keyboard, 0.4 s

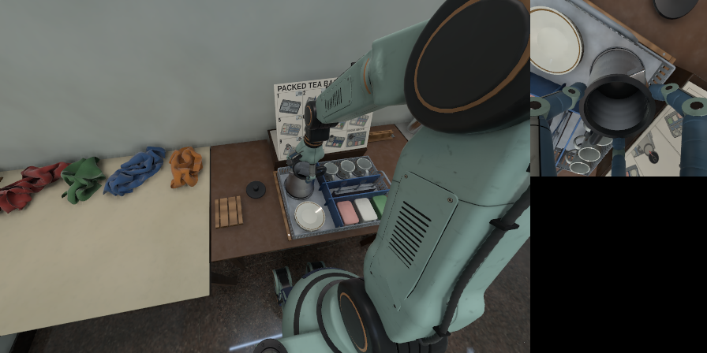R 149 555 386, 1 100 1, -15 -1 99, 85, tips 0 -52 146, 42 25 146, -44 25 146. Base. Head -9 58. Camera 698, 0 85 53, 100 0 0

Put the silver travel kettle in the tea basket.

> f1 z4 thumb 0 -36 8 index 47 23 18 middle -46 27 18
